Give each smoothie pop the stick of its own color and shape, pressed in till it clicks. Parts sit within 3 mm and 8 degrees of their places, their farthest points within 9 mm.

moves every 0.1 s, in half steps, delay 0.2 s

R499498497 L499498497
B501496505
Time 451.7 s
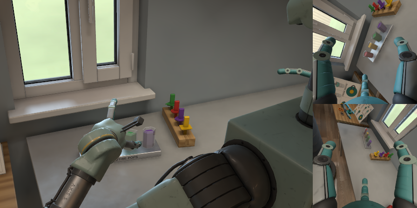C527 R611604476409540510514508599142t500418647i571541647m429541647e682641440 L477626448501537593588543482142t500582647i571459647m429459647e454641338

B505487518
R503498499 B510475536
B515463553
B518455564
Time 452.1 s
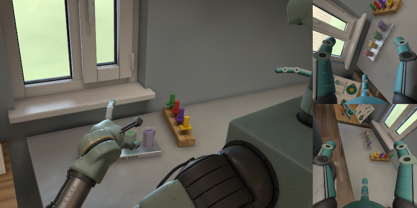C527 R608603480409541506510508599142t500418647i571541647m429541647e681641449 L475626445497537593589543486142t500582647i571459647m429459647e458641336

B520451570
B519452569
B517457562
B514465550
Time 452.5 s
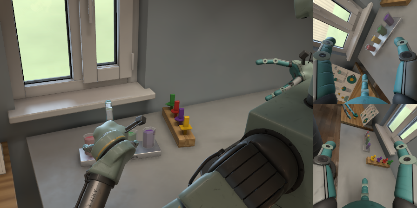C527 R600604501409540490493509599142t500418647i571541647m429541647e677641475 L474625444482538591590543500142t500582647i571459647m429459647e471641333

B510477534
B504490516
hold
hold
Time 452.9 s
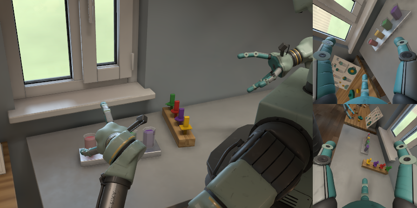C527 R590604514411540479480509598142t500418647i571541647m429541647e669641502 L472626442470538588589543512142t500582647i571459647m429459647e487641330

L503496495
hold
hold
hold
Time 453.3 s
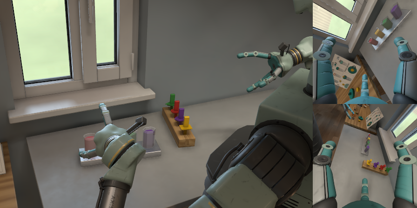C527 R590604512411540479480508598142t500418647i571541647m429541647e668641502 L472626440470537588589543512142t500582647i571459647m429459647e487641329

hold
hold
hold
hold
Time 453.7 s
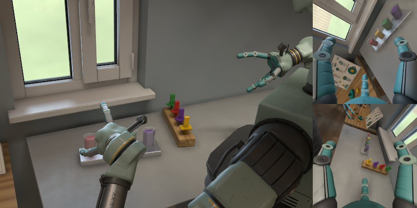C527 R590604513411540479481508598142t500418647i571541647m429541647e668641502 L472626442470538588589543512142t500582647i571459647m429459647e487641330

hold
hold
R497500503494504500500t500508500i493496500m507496500
R490504506487510498500t500512500i490494500m510494500
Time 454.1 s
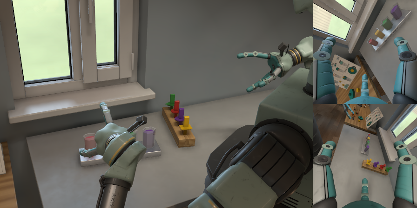C527 R590604513411540479481508598142t500418647i571541647m429541647e668641502 L472626441470538588589543512142t500582647i571459647m429459647e487641330

R482510513476518494500t500511500i490495500m510495500
R474514519469526492500t500508499i491495499m509495499
R470518523465530490500t500506500i491495500m509495500
R468518525462532490500t500505500i491494500m509494500
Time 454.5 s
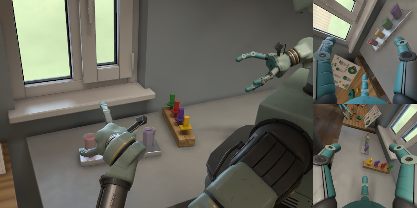C527 R588605515411540481487517598123t500430647i560535647m440535647e668641502 L472626441470538588589543512142t500582647i571459647m429459647e487641330

R468518525462532490500t500506500i490494500m510494500
R468518525462532490500t500507500i490494500m510494500
R468520525462532490500t500508500i490494500m510494500
R468520525462532490500t500508500i490494500m510494500
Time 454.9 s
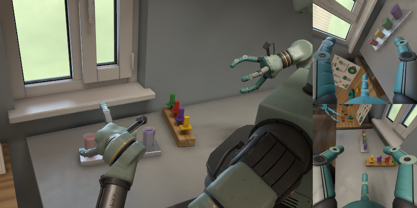C527 R582609519410542488505537593100t500438647i548528647m452528647e666642503 L472626441470538588589543512142t500582647i571459647m429459647e487641330

R468518525462532490500t500508500i490494500m510494500
R468518525462532490500t500508500i490494500m511494500e475502517
R468518525462532490500t500508500i489494500m511494500
R468518525462532490500t500511500i489494500m511494500
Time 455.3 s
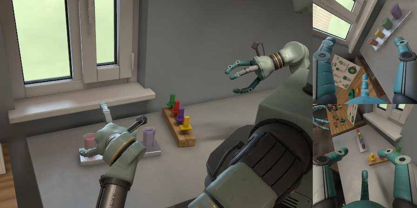C527 R577613524411546495524556580075t500448647i536521647m464521647e663643505 L472626441470538588589543512142t500582647i571459647m429459647e487641330

R468518525462532490500t500512500i495497500m505497500
R468518525462532490500t500512500i495497500m505497500
R468518525462532490500t500512500
R467518526462532490500t500504499i493496498m507496498
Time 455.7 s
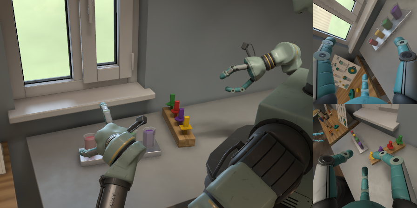C527 R571617529414551501542570557048t500463647i526515647m474515647e658642508 L472626441470538588589543512142t500582647i571459647m429459647e487641330

R467518526462532490500t500517494i477487489m523487489
R467516526462532490500t500503499i497498499m503498499e464496523
R468516525462532490500t500513496i488493494m512493494
R468518525462532490500t500496503i512507505m488507505
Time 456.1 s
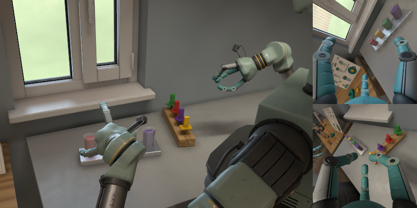C527 R565620534418557504555577532016t500477644i511506642m489506642e654641512 L472626441470538588589543512142t500582647i571459647m429459647e487641330

R468518525462532490500m489506504
R468518525462532490500
R468518527462532490500
R468518527462532490500
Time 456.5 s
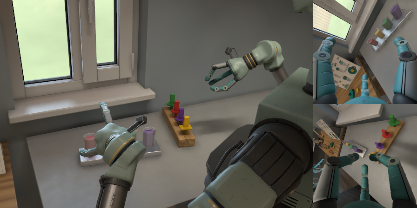C527 R560623538421562506562578507032t500475646i520512646m480512646e649640515 L472626441470538588589543512142t500582647i571459647m429459647e487641330

R468518527462532490500
R467518526464530492500
R467516526464530492500
R467518526462532490500e463486521
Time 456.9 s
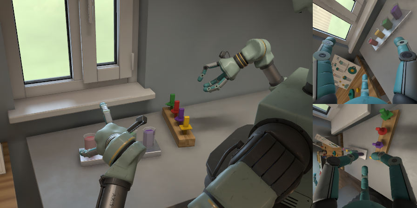C527 R555627543426567505565573479037t500474647i523513646m477513646e643638519 L472626441470538588589543512142t500582647i571459647m429459647e487641330

R468516527462532490500e463482521
R468518525462532490500e469478522
R470518526462532490500e467478520
R468520527462532490500e466480519
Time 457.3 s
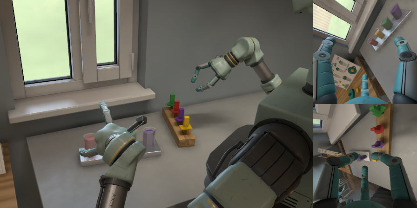C527 R549631547431572503563562453037t500473647i523513647m477513646e637636522 L472626441470538588589543512142t500582647i571459647m429459647e487641330

R468520527462532490500e466478519
R468520527462532490500e462480517
R467520526462532490500e461482515
R467522526462532490500e459482514
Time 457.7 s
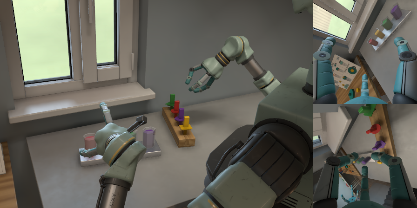C527 R543635553436577498554543427037t500473647i523513647m477513646e630632526 L472626441470538588589543512142t500582647i571459647m429459647e487641330

R467526526464532492500e458484512
R468528527464532492500
R468532527464532492500e455486509
R470536526462530490500e453488506
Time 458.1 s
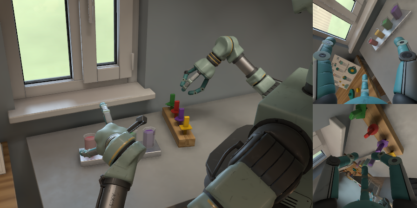C527 R539639557439579493543525413037t500473647i523513647m477513646e626629528 L472626441470538588589543512142t500582647i571459647m429459647e487641330

R474540522467526492500e457494502
R480542517475520495500
R488532510486514496500
R495520504
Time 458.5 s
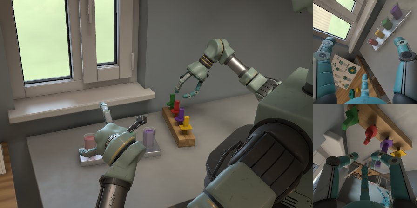C527 R533646561441580486527502404037t500473647i523513647m477513646e617628529 L472626441470538588589543512142t500582647i571459647m429459647e487641330

hold
R500500497500500500500
hold
hold
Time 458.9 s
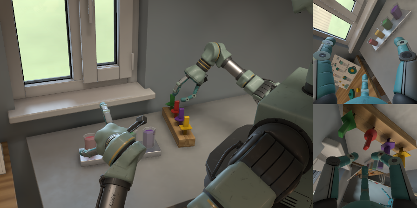C527 R532649562442580485524500403037t500473647i523513647m477513646e616629528 L472626441470538588589543512142t500582647i571459647m429459647e487641330

hold
hold
hold
R503496497
R505494496
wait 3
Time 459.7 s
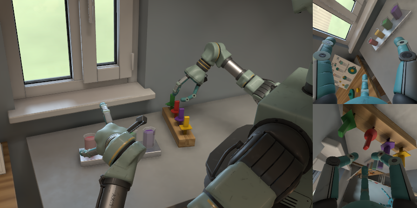C527 R533649562442580485524500403037t500473647i523513647m477513646e616629528 L472626441470538588589543512142t500582647i571459647m429459647e487641330

R504510499
R508524501
R511544501
R508554501t500504500i497498500m503498500
R504556499t500505500i496498500m504498500
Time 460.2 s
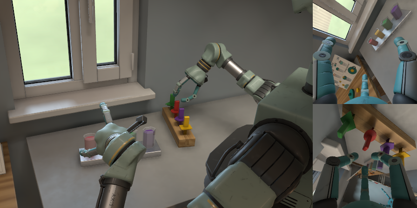C527 R533651562442580485524500403037t500473647i523513647m477513646e617629528 L472626441470538588589543512142t500582647i571459647m429459647e487641330

R502546499t500505500i496498500m504498500
R500528497t500505500i496498500m504498500
Rt500505500i496498500m504498500
R502502496t500505500i496497500m504498500
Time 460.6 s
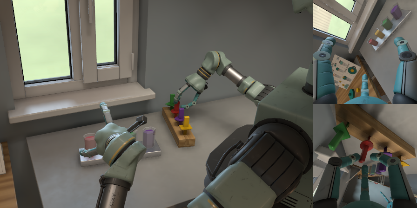C527 R534660562442580485524499403029t500478647i520511647m480511647e618633526 L472626441470538588589543512142t500582647i571459647m429459647e487641330

Rt500505500i496497500m504498500
Rt500500499i496497500m504497500
R502498499500498500500t500499499i495498500m504497500
Ri495498500m505497500
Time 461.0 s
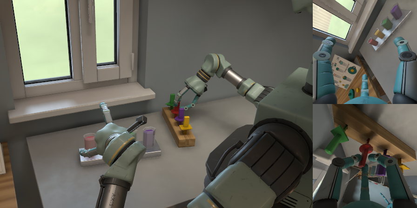C527 R534661563442580485524500403019t500483647i515508647m485509647e618634525 L472626441470538588589543512142t500582647i571459647m429459647e487641330

Ri495497500m505497500
R500496497i500499499m505497499
Rm506496499
R502494496m506496499
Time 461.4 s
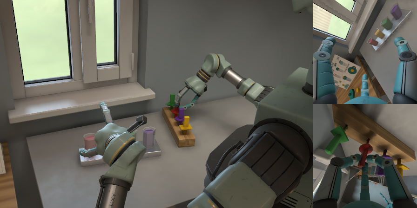C527 R534662563442580485525500403014t500481647i510506647m489507648e618634525 L472626441470538588589543512142t500582647i571459647m429459647e487641330

R503480497
R502460499t500508497i491495495m510493493
R502432499t500524488i473485480m527483476
R496414495t500536475i462478461m538476455e489466518
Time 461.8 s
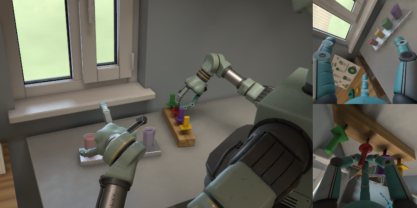C527 R534661562442580485525500403012t500480647i512506646m492505648e618634525 L472626441470538588589543512142t500582647i571459647m429459647e487641330

R482416482t500538470i462478456m539475450
R460428463t500538471
R434446441t500536473e456482507
R413454427500498500500i463477457
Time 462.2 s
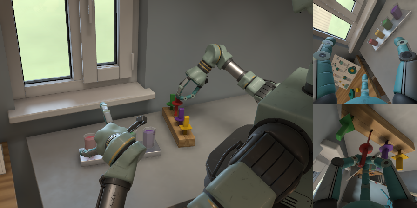C527 R533649562442580485525500403004t500483645i506505643m496505645e617629528 L472626441470538588589543512142t500582647i571459647m429459647e487641330

R400462414e433484499
R393466410e424486494
R394470407501498502500e417486490
R392472405e413482488
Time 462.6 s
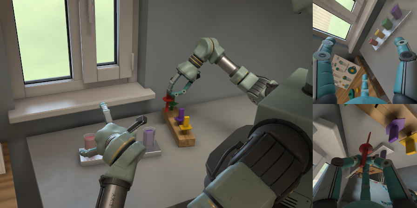C527 R521642552442580484525500403004t500484645i506505643m497505645e609626529 L472626441470538588589543512142t500582647i571459647m429459647e487641330

R391472407e409480483
R389474405498498501500e409472483
R389476405
R388476404498498501500e401468471
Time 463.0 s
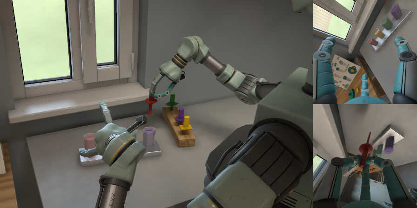C527 R502637536442580484526500404004t500484645i506505643m497505645e596623527 L472626441470538588589543512142t500582647i571459647m429459647e487641330

R388478404500498500500e398466464
R389478405501498502500e397466457
R389482405501498502500e399460453
R389484405501498502500
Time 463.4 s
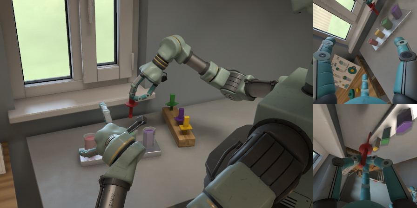C527 R481634519442580483528499404004t500484645i506505643m497505645e576617521 L472626441470538588589543512142t500582647i571459647m429459647e487641330

R389488405e398456437
R394496407500498500500e403458430
R411508421
R434518441
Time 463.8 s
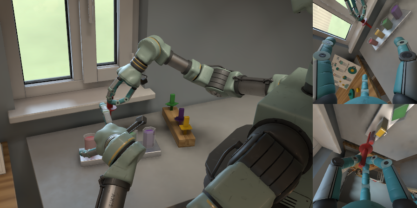C527 R464632505442580483529500404004t500484645i506505643m497505645e564612515 L472626441470538588589543512142t500582647i571459647m429459647e487641330

R463518466
R484512485500500503500
hold
hold
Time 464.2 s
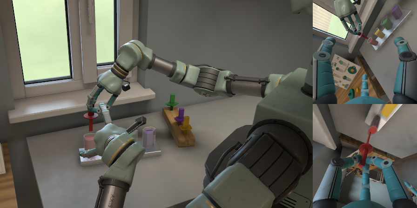C527 R451634494443580482529500404004t500484645i506505643m497505645e552608505 L472626441470537588589543512142t500582647i571459647m429459647e487641330

hold
hold
hold
hold
R506498500
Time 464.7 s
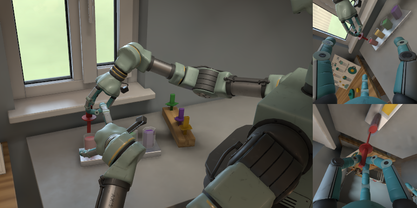C527 R450635493442580482529500404004t500484645i506505643m497505645e552609505 L472626441470537588589543512142t500582647i571459647m429459647e487641330

R507498502
hold
hold
hold
R503508503496504495500
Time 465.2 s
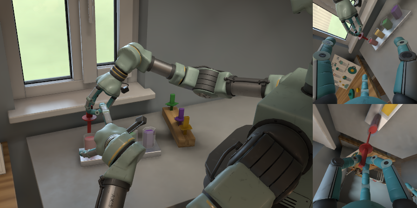C527 R451635494442580482529500404004t500484645i506505643m497505645e552609505 L472626441470538588589543512142t500582647i571459647m429459647e487641330

R501520504493508492500
R500540503491512489500
R500554503491512489500
R501566502
R501568502
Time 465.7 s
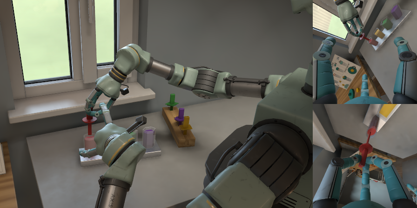C527 R450638494444581482526496404004t500484645i506505643m497505645e551610504 L472626441470537588589543512142t500582647i571459647m429459647e487641330

R503560500
R503550500
R503538500
R502534499
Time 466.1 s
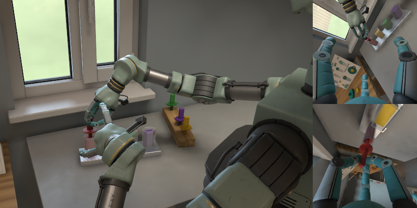C527 R450651494446582481522493403004t500484645i506505643m497505645e551615501 L472626441470538588589543512142t500582647i571459647m429459647e487641330

R503532500
R503538500
R503538500
R503536500
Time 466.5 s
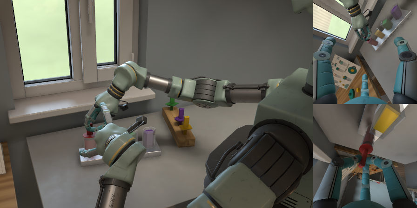C527 R450654494445582482523493403004t500484645i505505643m496506645e551617500 L472625441470537588589543512142t500582647i571459647m429459647e487641330

R504522502
R506508500
R506500500
R506492500
